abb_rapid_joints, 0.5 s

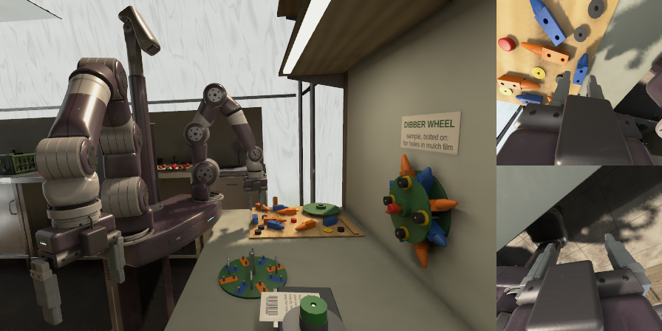R joints 52 -12 31 115 0 46 -52, 229 -402 148, 1 0 -100, 0 -100 0, 94. L joints 30 -9 27 138 0 25 -90, 231 288 81, -1 0 -100, -86 -51 1, 34. Torso joints 616. Base. Camera 637 -619 403, -43 89 -15, 90 43 -4
T_ROB_R: MoveAbsJ [51.6,-12.5,31.4,114.6,0.2,45.9,-51.8], vmax, fine, tool0;
T_ROB_R: g_MoveTo 94.0;
T_ROB_L: MoveAbsJ [30.1,-9.2,27.0,137.7,-0.1,25.0,-89.7], vmax, fine, tool0;
T_ROB_L: g_MoveTo 34.1;
Set_torso [615.7];
Set_base [0.0,0.0,0.0];

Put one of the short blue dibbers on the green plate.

T_ROB_R: MoveAbsJ [51.6,-12.5,31.5,114.6,0.2,45.9,-51.8], vmax, fine, tool0;
T_ROB_L: MoveAbsJ [30.0,-7.1,30.9,138.3,0.0,18.0,-94.6], vmax, fine, tool0;
